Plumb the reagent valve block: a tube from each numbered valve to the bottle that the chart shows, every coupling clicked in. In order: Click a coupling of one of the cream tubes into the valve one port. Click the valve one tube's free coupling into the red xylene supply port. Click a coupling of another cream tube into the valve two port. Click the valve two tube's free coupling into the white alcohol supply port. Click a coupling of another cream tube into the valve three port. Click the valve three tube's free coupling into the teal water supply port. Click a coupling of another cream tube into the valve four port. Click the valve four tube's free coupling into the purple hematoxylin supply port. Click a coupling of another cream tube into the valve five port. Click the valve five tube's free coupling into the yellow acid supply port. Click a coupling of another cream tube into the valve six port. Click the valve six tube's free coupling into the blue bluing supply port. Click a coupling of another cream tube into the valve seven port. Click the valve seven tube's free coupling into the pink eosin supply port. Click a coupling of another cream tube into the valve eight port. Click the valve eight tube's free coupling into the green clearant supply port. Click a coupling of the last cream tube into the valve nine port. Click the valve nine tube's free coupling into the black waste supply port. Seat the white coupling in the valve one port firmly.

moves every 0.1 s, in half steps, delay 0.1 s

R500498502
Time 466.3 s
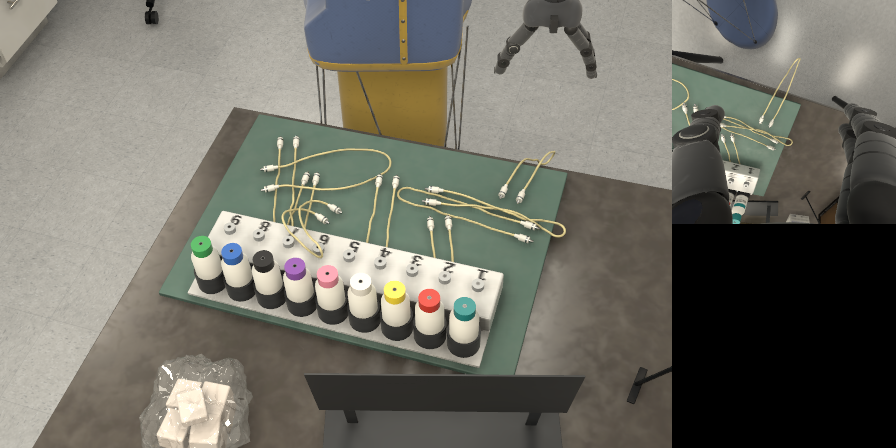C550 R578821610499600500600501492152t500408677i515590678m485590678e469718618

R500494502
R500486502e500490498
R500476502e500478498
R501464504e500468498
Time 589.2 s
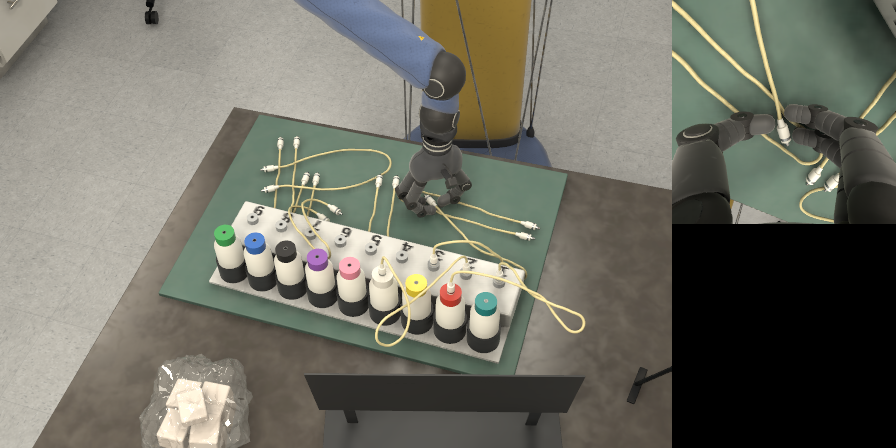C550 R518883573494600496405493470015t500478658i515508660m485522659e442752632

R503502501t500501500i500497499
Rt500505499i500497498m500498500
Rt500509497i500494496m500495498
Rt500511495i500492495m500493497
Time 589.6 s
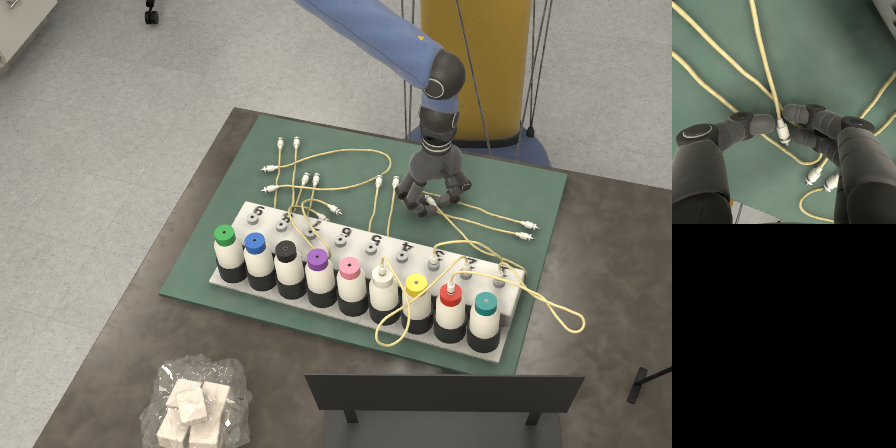C550 R518883573494600496405493470013t500478658i515507661m485521659e442752632

R503500503t500508496
R505492502t500504499i500495498m500493499
R505484502t500502500i500496499m500495499e498492501
R503474503t500503499i500495498m500496499e497482503
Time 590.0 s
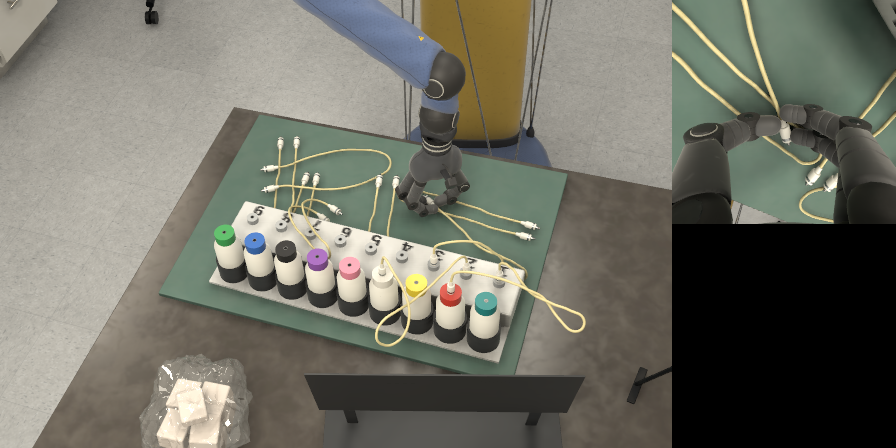C550 R518883573494600496405493470003t500485657i515504659m485517658e442751632

R502466504t500505498i500494498m500495499
R500460504t500503499i500496498m500497499
R501456502m500497500
R503472501t500503499i500496498
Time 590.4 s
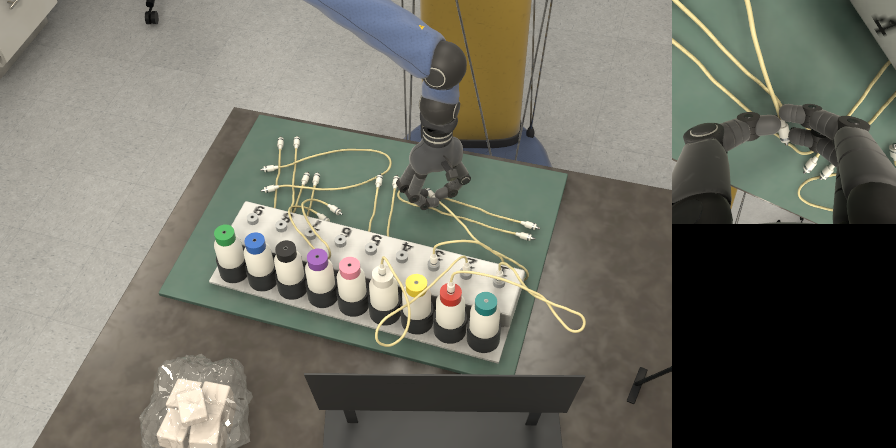C550 R518876573494600495405493470003t500485657i515503660m485516659e441746633

hold
hold
hold
R501510502501502497500
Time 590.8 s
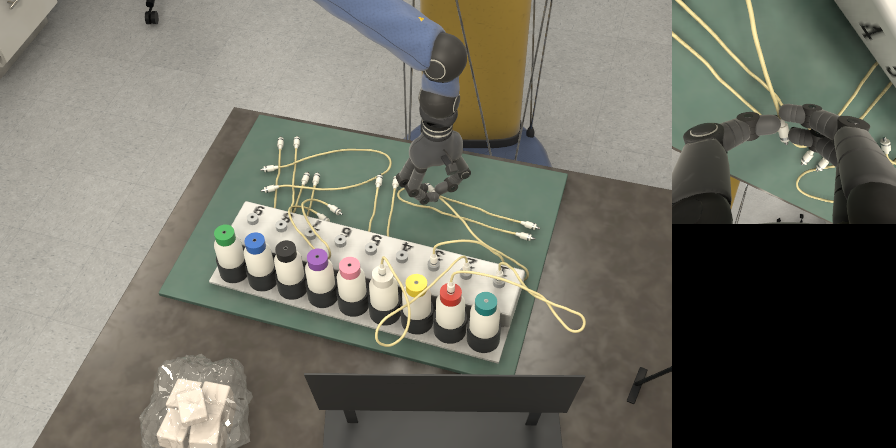C550 R518874573494600496405493470003t500484658i515503660m485516659e441745633

R501520502504500494500m500497499
R501528502504500494500
R501530502504500494500
R503530501
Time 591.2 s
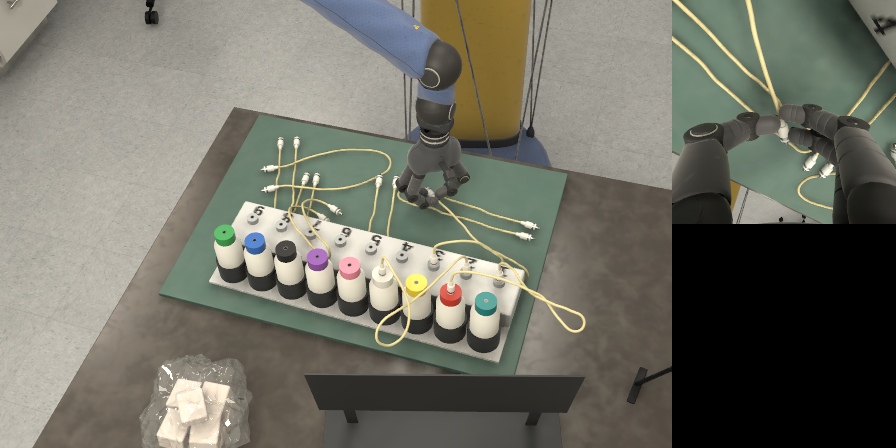C550 R518878573497600498405497470003t500484658i515503660m485516659e440749633

R503522501501500497500i500496498
R501510502t500501499i500502499m500500499
Rt500495501i500512500m500504500
R501500502500500500500t500491502i500519500m500507500
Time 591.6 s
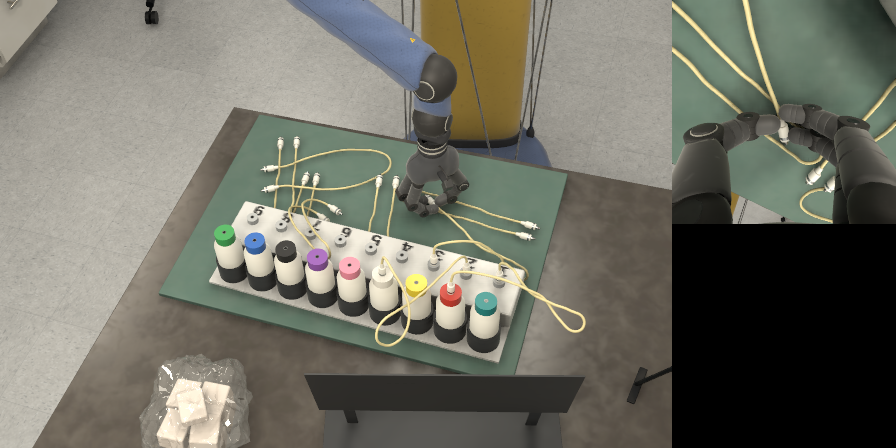C550 R518883573500600500405500470003t500484658i515503660m485516659e439753633

Rt500491501i500517500m500507501
Rt500495500m500508502
hold
Rm500506502
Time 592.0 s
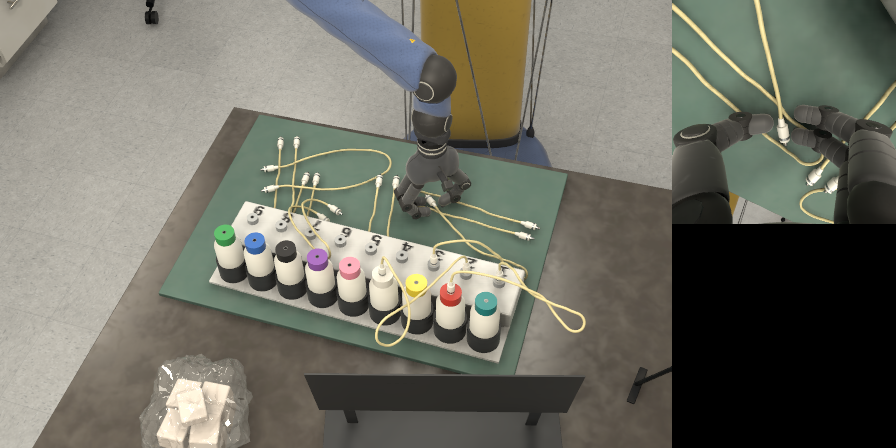C550 R518883573500600500405500470023t500475659i515522660m485521659e439753633

Rm500506502
hold
R502496504m500505503
R501488506
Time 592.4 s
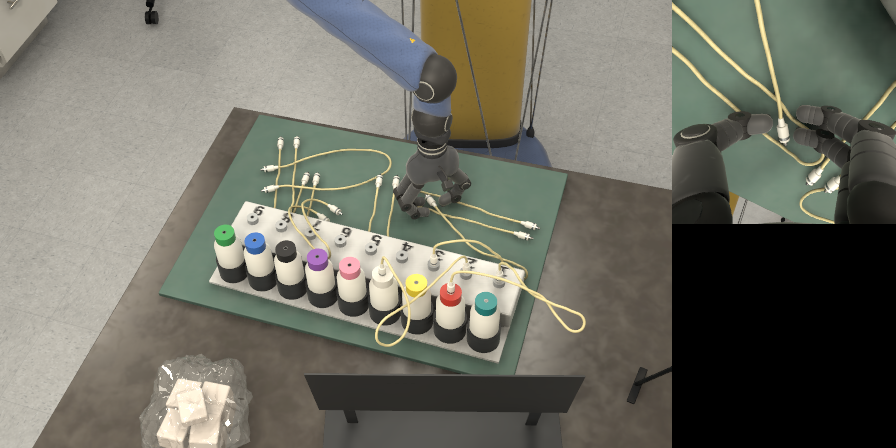C550 R518883573500600500405500470026t500475659i515523660m485524659e439753633

R500476509
R497460514m500499500
R497446519m500497499
R498442520m500497498
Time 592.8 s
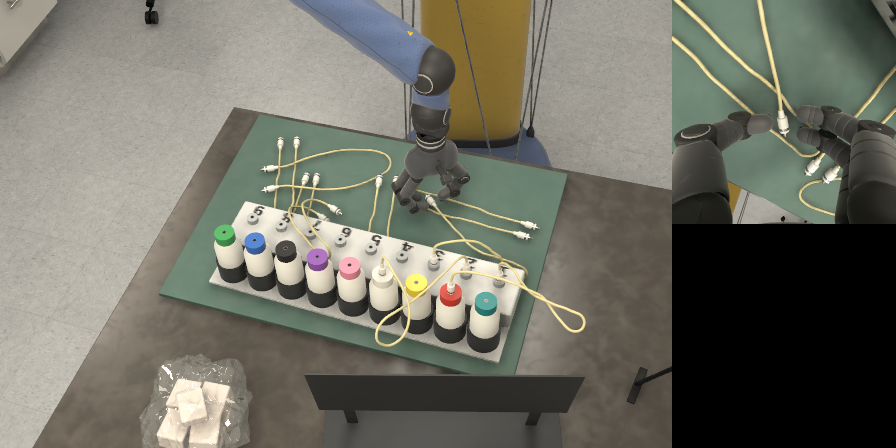C550 R518879575500600499405500470028t500475659i515523660m485527662e437750634

R497446519
R497456514m500499499
R500470511m500499500
R502484506
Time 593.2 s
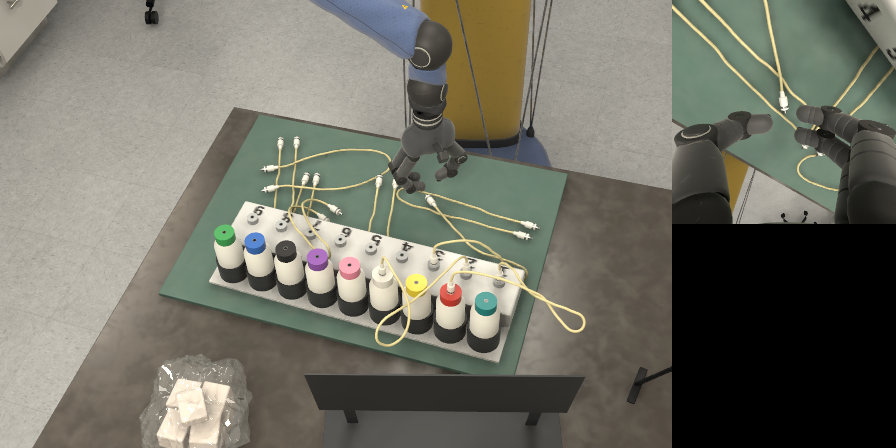C550 R516868579500600499405500470026t500475659i515523660m485524660e433744637

R502494504
hold
hold
R505508491500504500500
R509522481500508500500
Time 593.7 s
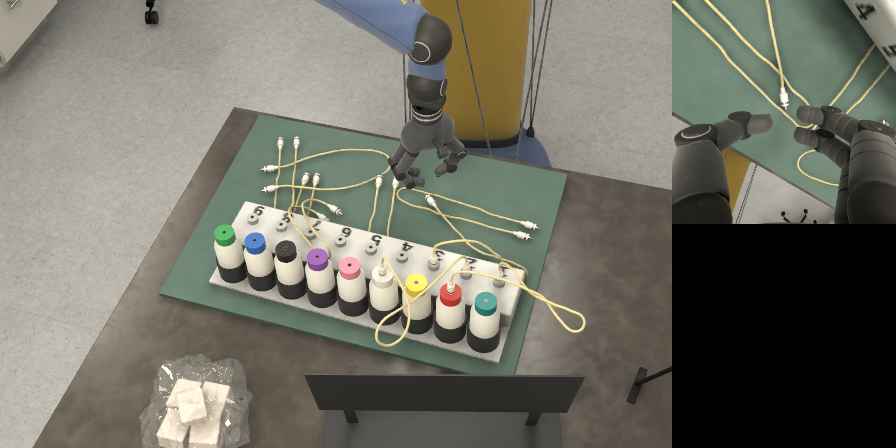C550 R516866579500600500405500470026t500475659i515523660m485523660e433743637

R510534478500510500500
R508540479500512500500e521530484
R506540489500510500500e517524488
R505534496e510522493
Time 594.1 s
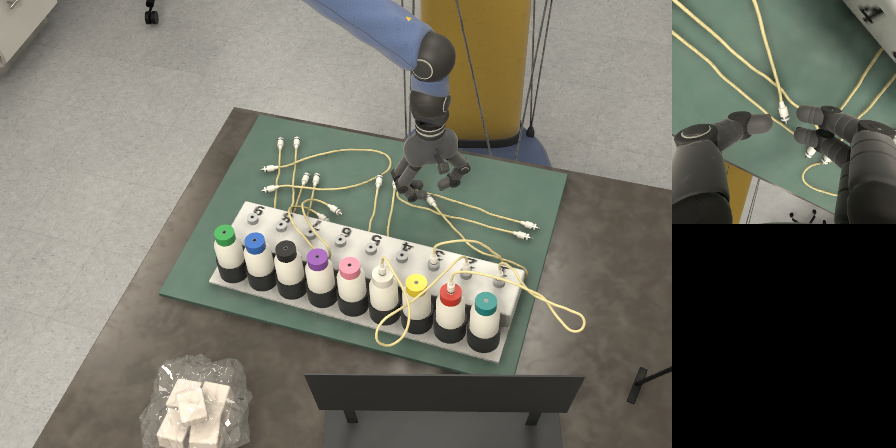C550 R518874574500600501402500478026t500475659i515523660m485523660e438749634

R501530502e505526496
R501524502e505522496
R503522501e505520496
R503518501t500504500i500496500m500496500e503520497
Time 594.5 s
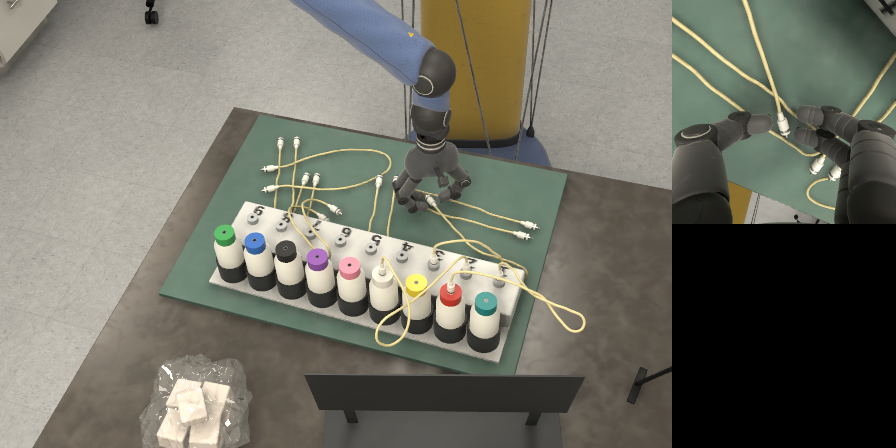C550 R518881574500600500402500479026t500475659i515523660m485523660e439752633

R501510502t500505500i500495500m500495500
R502508504m500495500
Rt500503500i500495500m500495500
Rt500503500i500495500m500495500
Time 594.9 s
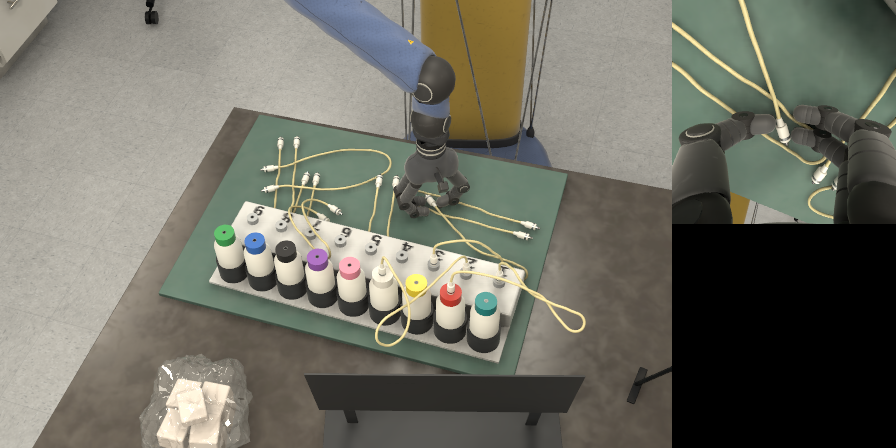C550 R518884573500600500402500479018t500479659i515520660m485520660e439754633

Rt500503500i500495500m500495500
Rt500504500i500495500m500495500
Rt500501500i500495500m500495500
Rt500499500i500495500m500501500
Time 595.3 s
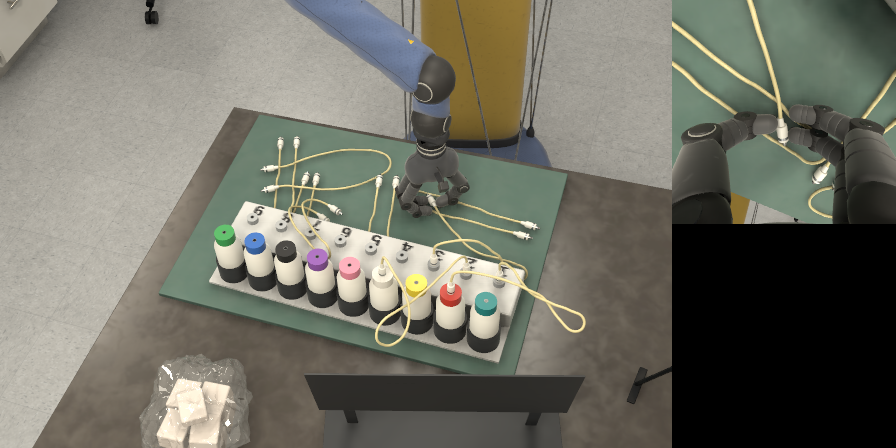C550 R518884574500600500402500479011t500481659i515514660m485516660e439754633

Ri500495500
Ri500495500
R503500503
R503498503i500495500
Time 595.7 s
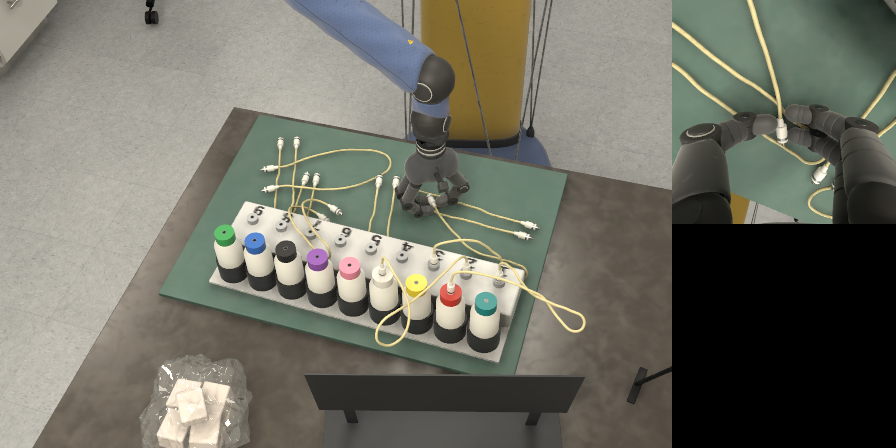C550 R518884573500600500402500479010t500481659i515510660m485516660e439754633

Ri500495500
Ri500495500
Rt500503499i500499499m500499500
R503498503t500507498i500497498m500496499
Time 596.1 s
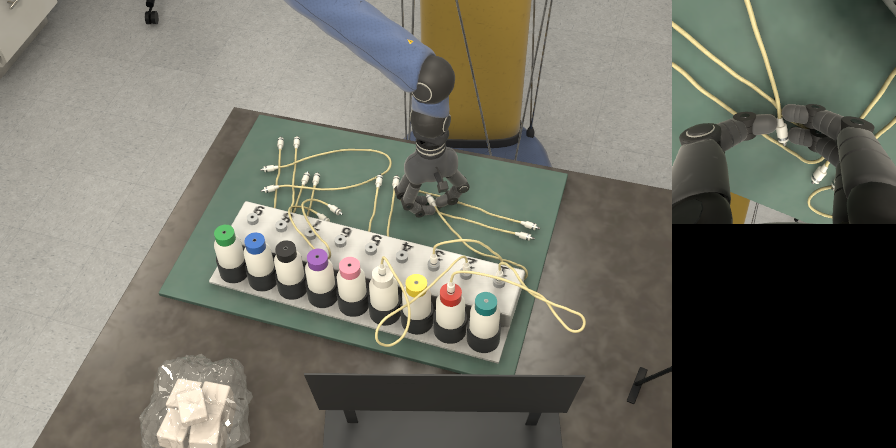C550 R518884573500600500402500479008t500480659i515507660m485516660e438754633

R503492503t500510495i500494496m500493497
R503486503t500508496
R501476502t500504498i500496498m500496498
R501468502t500503499i500498499m500496499
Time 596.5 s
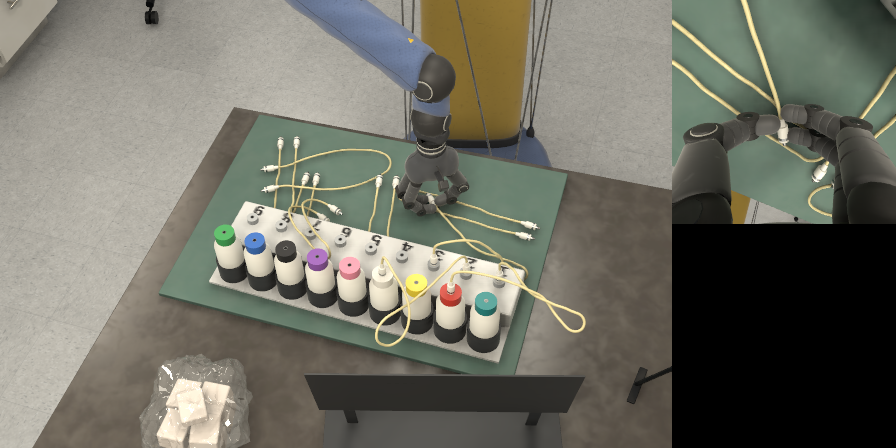C550 R518883574500600500402500479003t500484658i515505659m485515660e438753633

R503460501
R503458501i500497499
R503472501t500504498
R503490503
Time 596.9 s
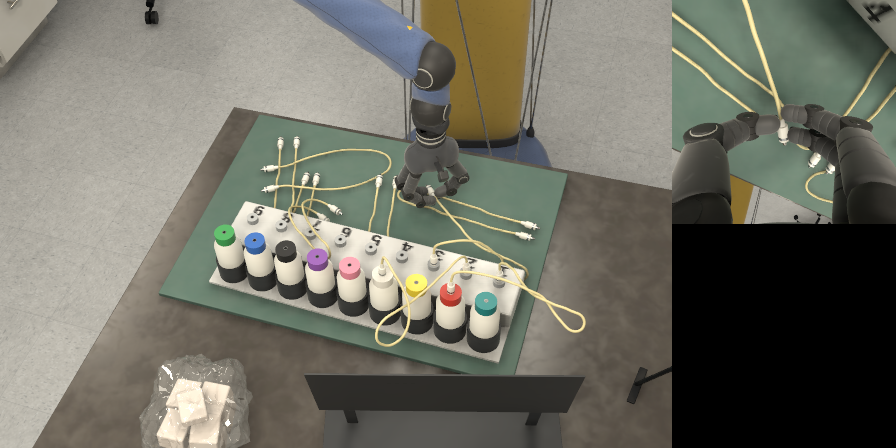C550 R518875573500600500402500479004t500484658i515506660m485515660e437749634

hold
hold
R501476502t500505498i500496498m500495498
R501454502t500506497i500495497m500494497
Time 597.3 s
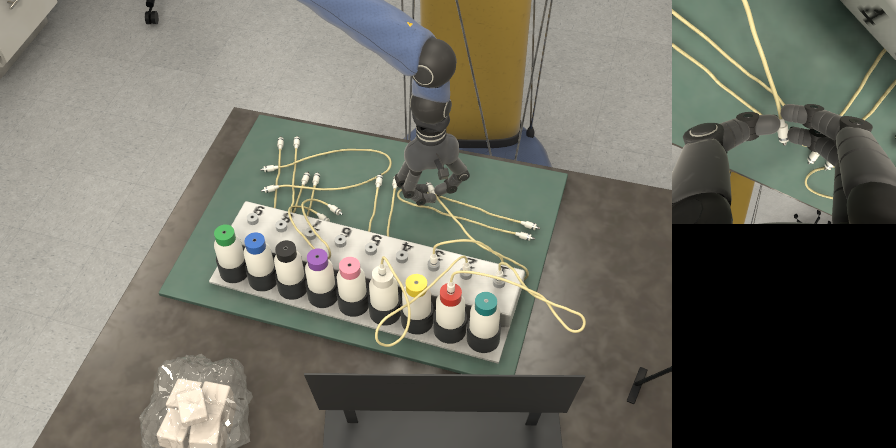C550 R518874574500600500402500479004t500484658i515505660m485515660e437748634

R504434500
R506422498496500502500t500506497e509440505
R507412491487500506500i500495497e513414510
R512406482477500508500e508420514
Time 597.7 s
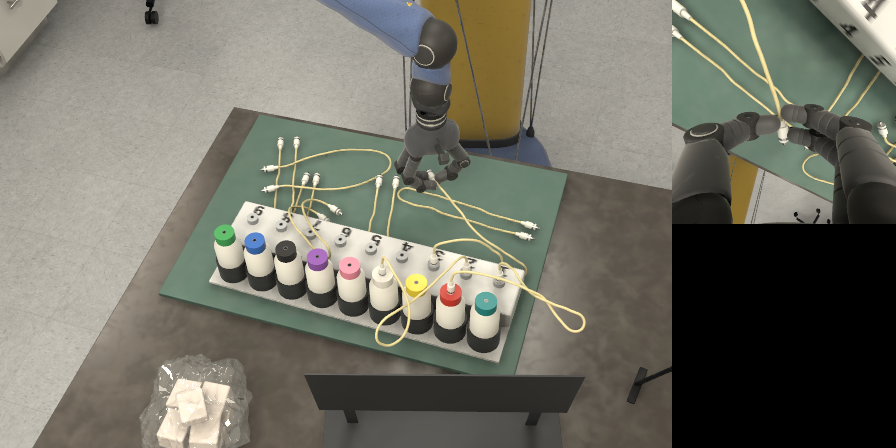C550 R518862573500600499402500479003t500484658i515505660m485515660e437739636

R513416475468500507500e502444514
R513428466462498508500t500506497e501456513
R518440457460498509500t500507497i500494497m500493497e509464507
R524448450458498509500
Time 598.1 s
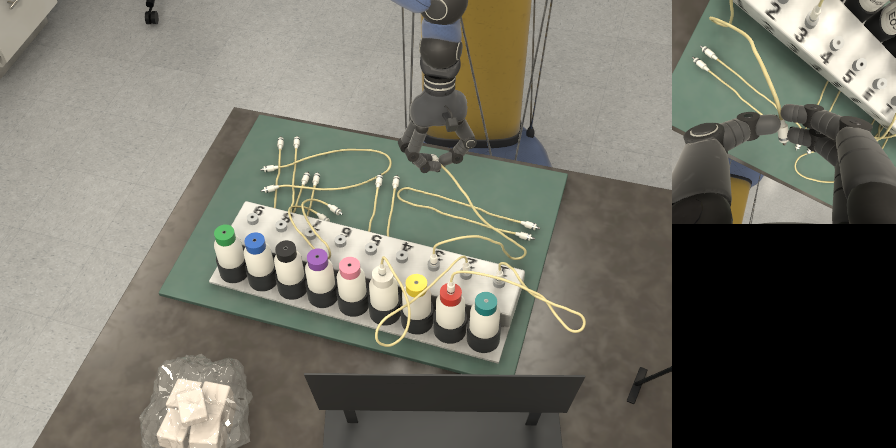C550 R520843566494597476403489480003t500484658i515505660m485515660e438724639

R526458441456498508500t500508496i500493496m500492497e517498493
R526464434456498508500t500510495i500492495m500491496e516514487
R527472427456500508500t500511494i500491495m500490495e527516482
R529478422455500507500t500512493i500490494m500489494e538516477
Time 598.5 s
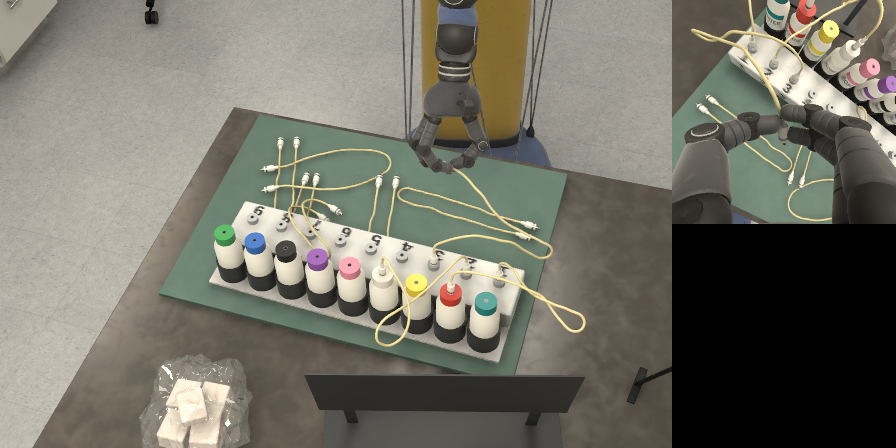C550 R525834552489584447404477483002t500485658i515505660m485515660e442721638

R530486419454502505500t500513492i500489493m500487493
R529490417453508503500
R527498421455512496500m500487494
R526502423454516489500
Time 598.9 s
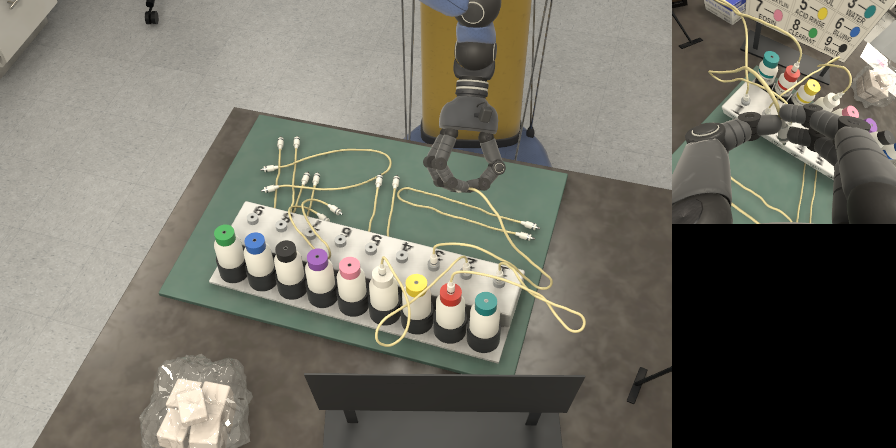C550 R532829531484560421404471497001t500486658i515504660m485514660e455726631

R522506425454518485500
R521510428454516485500
R518514431453514483500
R518518436453514483500
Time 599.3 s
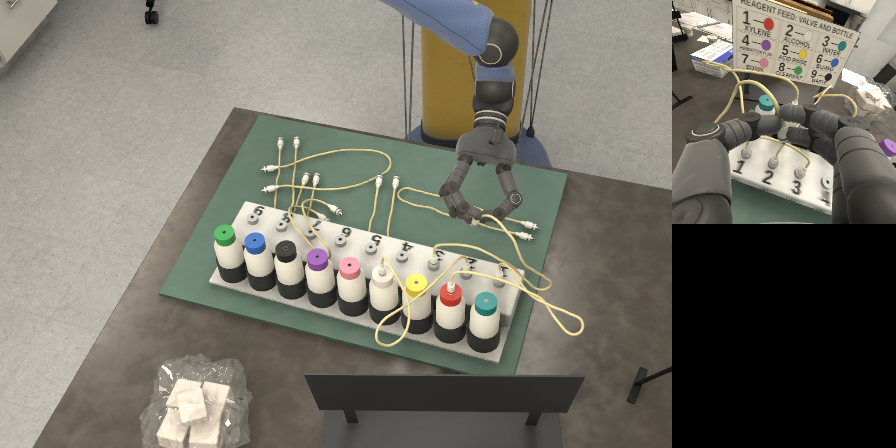C550 R536830515479537410403481515000t500486658i515504660m485514660e463736626

R513520435454512481500
R511522434457510477500
R506524434467506475500
R503524437478502479500
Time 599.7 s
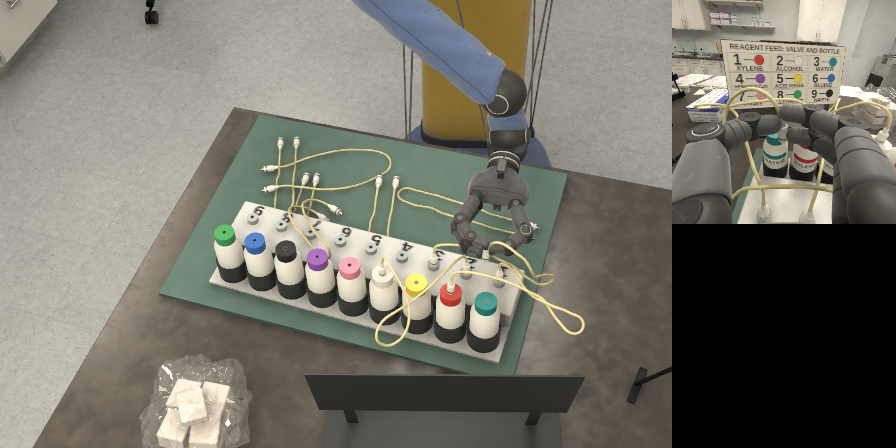C550 R538833500473511404404503527000t500486658i515504660m485514660e475750621

R496518445487500486500
R492512458
R494506476
R499502494
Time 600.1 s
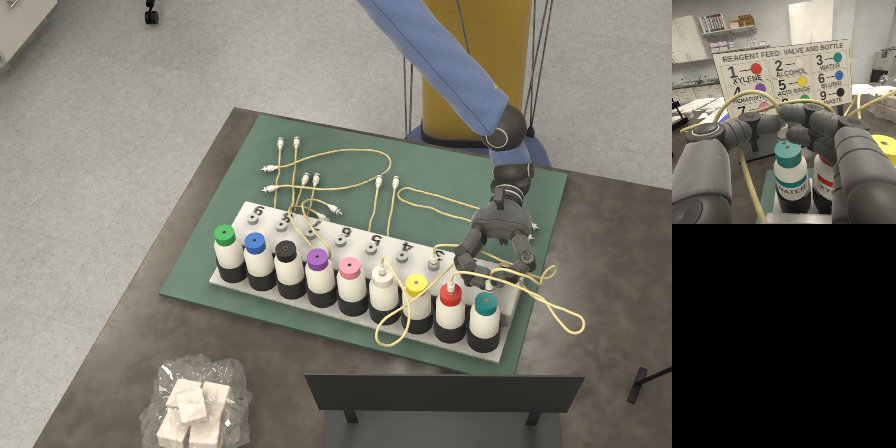C550 R537838486472503404405517528000t500486658i515504660m485514660e486753619

Rt500513493i500490494
Rt500510495i500492496m500491496
hold
Rt500509495i500493496
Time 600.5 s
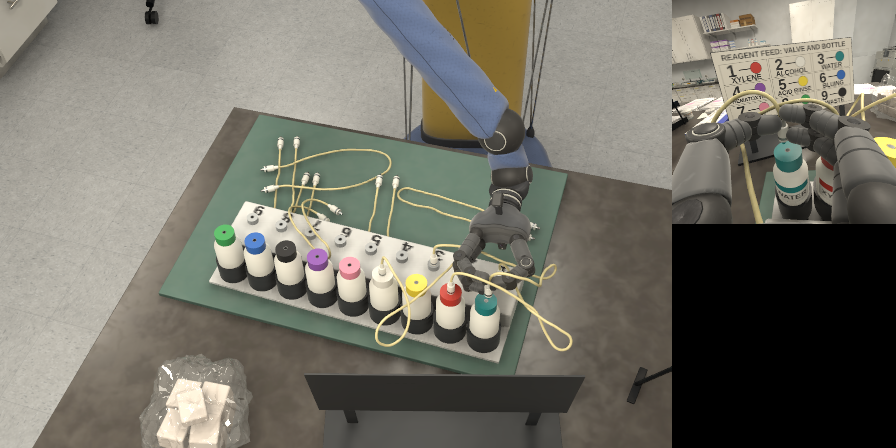C550 R537838486473503404405517527000t500486658i515504660m485514660e486753619

Rt500507497i500494497m500493497
R501500502
hold
Rt500507496
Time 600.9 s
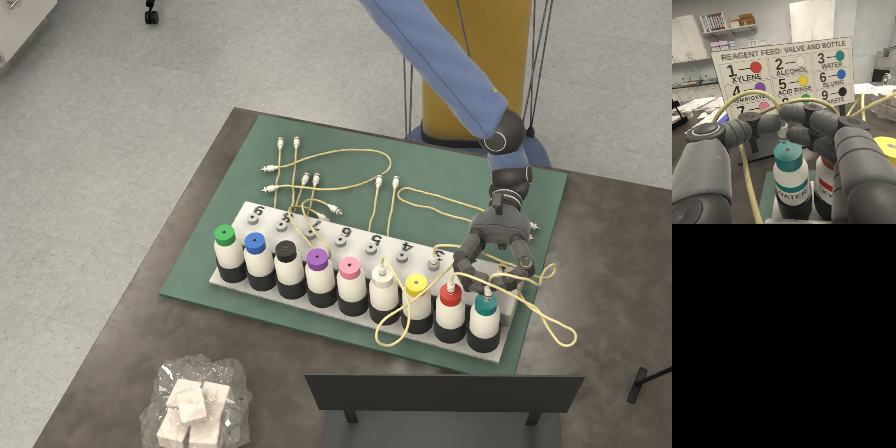C550 R537838486473504404405517527001t500486659i515504661m485514661e486753619

hold
hold
hold
hold
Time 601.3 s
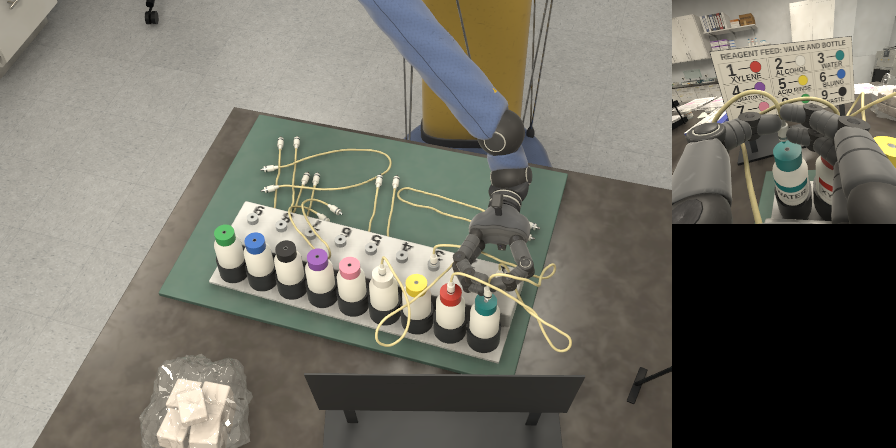C550 R537839486473504404405517527001t500486659i515504661m485514661e486753619

hold
hold
hold
hold
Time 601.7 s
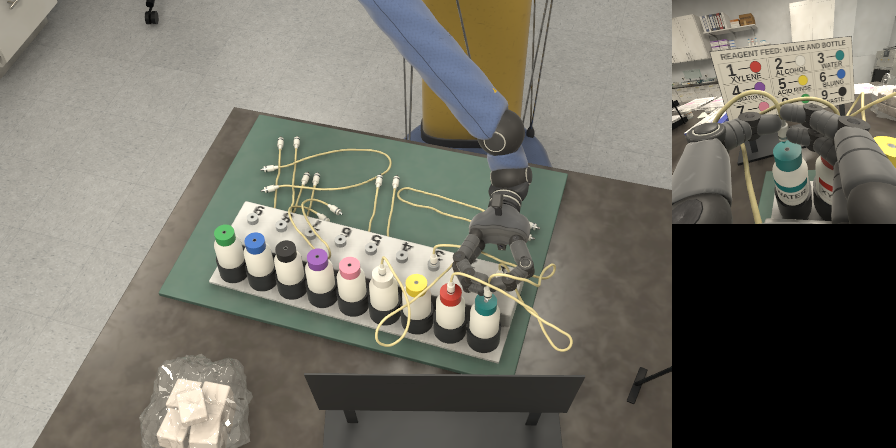C550 R537839486473504404405517527001t500486659i515504661m485514661e486753619

hold
hold
R503498507510500502500
R501500513519500505500
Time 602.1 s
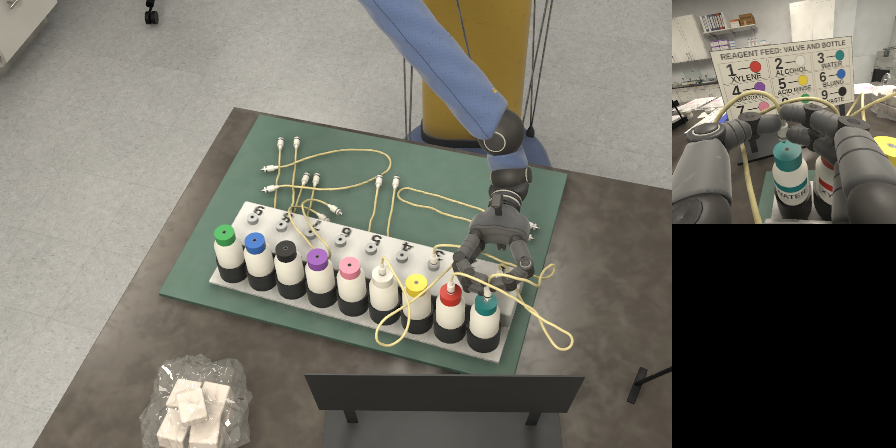C550 R537839486473505404405516527001t500486659i515504661m485514661e485753619

R500502509515500504500t500508495i500493495m500492496
R500504500
R502506495t500507496i500493496m500493497
R502508495
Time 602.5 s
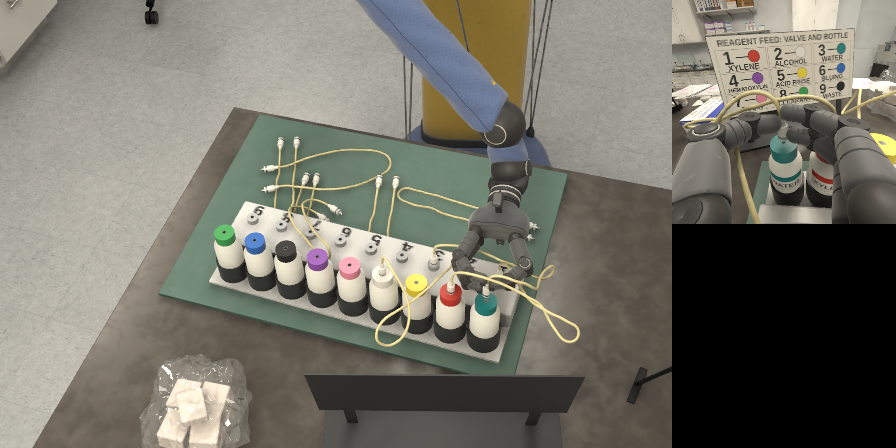C550 R537840487473512404405512528001t500486659i515504661m485514661e484753620

R502510499
R501512502502500499500t500508495i500493495m500492496
R501518502506500498500t500509495i500492495m500491496
R501524502508500499500t500511494i500491494m500490495
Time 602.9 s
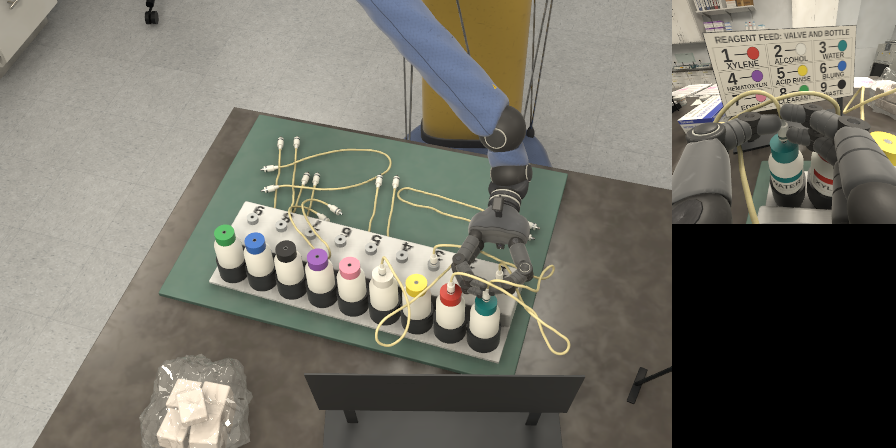C550 R537842486473512405405512529001t500485659i515504661m485514661e484754619

R503526501506500499500t500512493i500490493m500489494
R503526501t500513492i500489493m500488494
Rt500515491i500488492m500487493
hold
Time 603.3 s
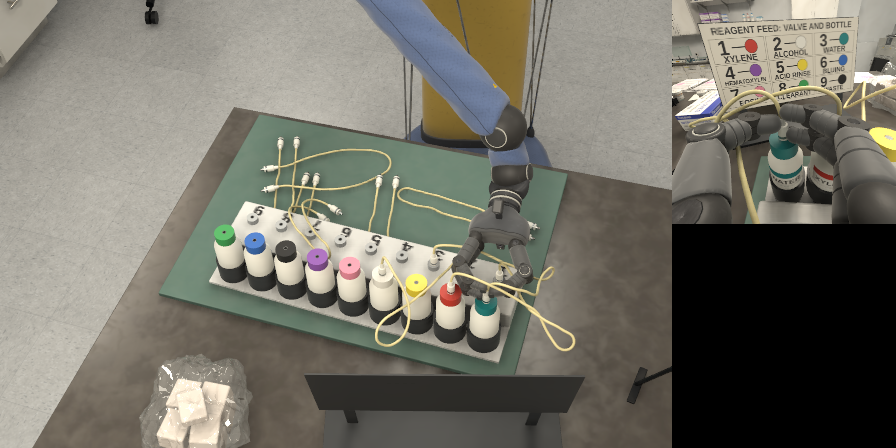C550 R537843486472516405405511530001t500485659i515504661m485514661e485755619

R502512504
R502502504495500498500
hold
R502502504
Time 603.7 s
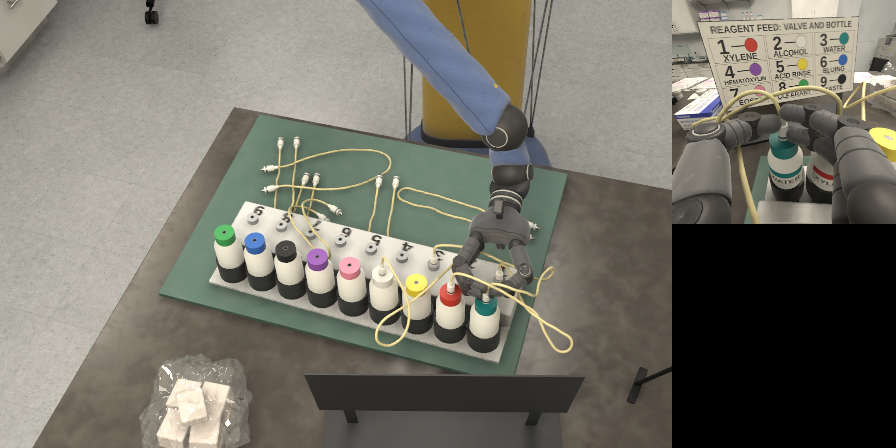C550 R537843486472516405405511530001t500486659i515504661m485514661e485755619

hold
hold
R502500504
R502498504t500510493i500494494m500491494
Rt500500498i500507498m500500497
